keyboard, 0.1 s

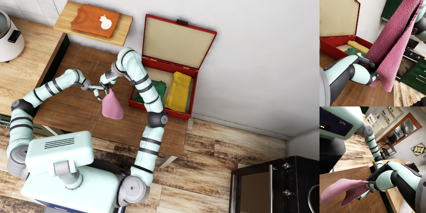R -125 858 445, -2 100 5, -96 -1 -29, 0, tips 12 32 105, 19 43 106, 4 39 104. L -168 1061 454, 38 44 -81, -88 -10 -47, 0, tips 17 -39 101, 24 -44 104, 3 -41 102. Base. Camera 2036, 11 92 38, 99 -12 0

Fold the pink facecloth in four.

-
